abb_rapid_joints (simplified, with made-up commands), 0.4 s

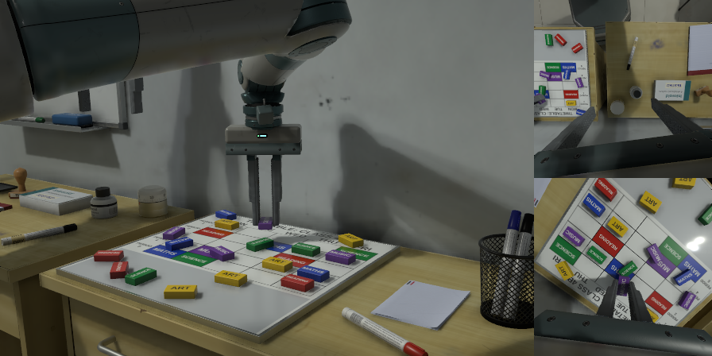R joints 102 34 -115 80 103 -74 20, 703 -261 805, 0 0 -100, -38 93 0, 23. L joints 106 17 -94 65 103 -97 48, 723 107 993, 0 0 -100, 0 100 0, 128. Torso joints 577. Base. Camera -201 -762 1107, 86 47 -22, 48 -88 -3
T_ROB_R: MoveAbsJ [101.5,34.2,-114.7,80.4,102.7,-73.9,20.2], v10, fine, tool0;
T_ROB_R: g_MoveTo 23.5;
T_ROB_L: MoveAbsJ [106.0,17.3,-93.8,65.4,103.3,-97.2,48.5], v10, fine, tool0;
T_ROB_L: g_MoveTo 128.0;
Set_torso [577.0];
Set_base [0.0,0.0,0.0];

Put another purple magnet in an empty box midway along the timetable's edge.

T_ROB_R: MoveAbsJ [98.4,34.3,-111.3,74.5,100.8,-76.0,-35.3], v80, fine, tool0;
T_ROB_R: g_MoveTo 20.6;
T_ROB_L: MoveAbsJ [106.0,17.2,-93.8,65.3,103.4,-97.2,48.5], v10, fine, tool0;
Set_base [0.1,0.0,0.0];
